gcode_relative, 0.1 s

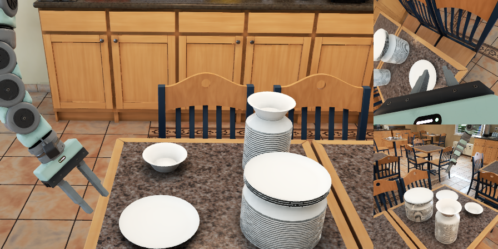R 498 -427 941, 57 -6 -82, -58 -74 -35, 42. Base. Camera 715 -1245 1581, 0 88 -47, 100 1 1

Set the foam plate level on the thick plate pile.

G91 G1 X-3.0 Y9.9 Z-15.1 A2.5 B-2.2 C-2.5 S32.6
